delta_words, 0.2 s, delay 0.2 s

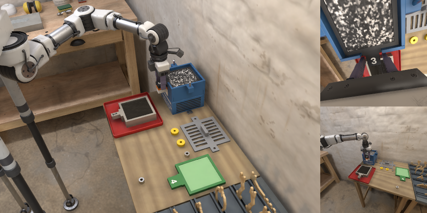R -38 736 1013, 0 100 0, 33 0 -94, 49. Base. Camera 865, -4 65 76, 100 6 0

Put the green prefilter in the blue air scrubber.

R up 20 near 4 tipaway 0 B500500500
